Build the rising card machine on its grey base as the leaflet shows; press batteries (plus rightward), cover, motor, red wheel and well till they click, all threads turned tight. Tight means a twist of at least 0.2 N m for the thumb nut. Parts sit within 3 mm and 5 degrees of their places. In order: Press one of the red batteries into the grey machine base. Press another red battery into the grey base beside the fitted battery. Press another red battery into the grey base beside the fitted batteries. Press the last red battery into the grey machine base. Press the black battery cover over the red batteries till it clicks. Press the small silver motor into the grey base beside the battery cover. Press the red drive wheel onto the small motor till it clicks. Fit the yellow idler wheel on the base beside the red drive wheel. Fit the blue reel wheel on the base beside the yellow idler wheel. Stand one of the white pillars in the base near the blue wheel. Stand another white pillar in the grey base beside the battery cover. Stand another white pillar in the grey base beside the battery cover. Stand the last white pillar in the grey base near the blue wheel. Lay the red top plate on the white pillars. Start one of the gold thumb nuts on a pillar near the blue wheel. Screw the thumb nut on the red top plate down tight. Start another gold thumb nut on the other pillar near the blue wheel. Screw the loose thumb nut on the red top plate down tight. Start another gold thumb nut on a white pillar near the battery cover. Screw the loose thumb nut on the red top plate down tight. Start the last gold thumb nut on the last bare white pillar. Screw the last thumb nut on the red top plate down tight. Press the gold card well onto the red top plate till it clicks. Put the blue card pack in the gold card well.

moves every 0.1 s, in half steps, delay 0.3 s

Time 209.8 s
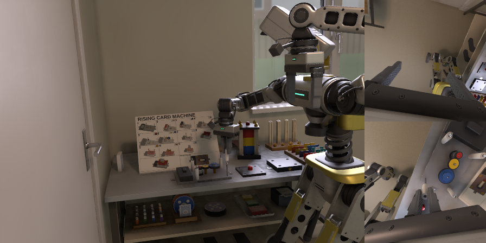C511 R541604585500600500427500568015e573557650 L574532452500600500486500599110e634495417

R500506500
R500514500
R500518500
R500522500
R500534500
R500544500
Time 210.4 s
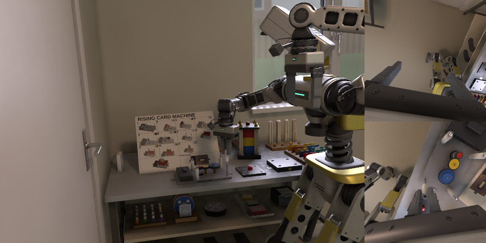C511 R541606585500600500427500568015e573558650 L574532452500600500486500599110e634495417

R500550500
R500550500
R500544500
R500534500
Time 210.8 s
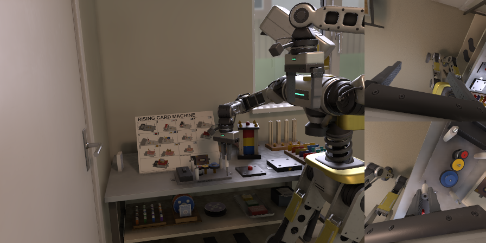C511 R541613585500600500427500569015e574560650 L574532452500600500486500599110e634495417

R500518500
R500506500
hold
hold
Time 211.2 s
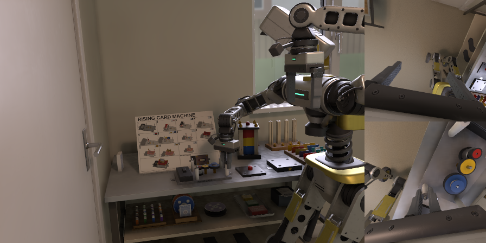C511 R541623585500600500427500569015e575563649 L574532452500600500486500599110e634495417

R500502500500500500510
R500502500500500500509
hold
hold
R500486500
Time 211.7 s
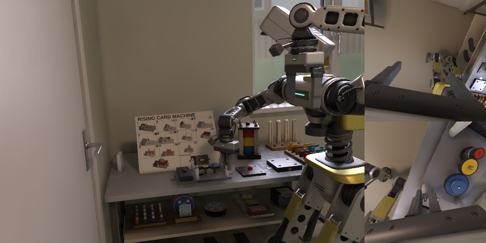C511 R541623585500600500427500568017e575563649 L574533452500600500486500599110e634495417

R500462500
R498432504500498500500
R499402508500494500500
R499386518502488499500
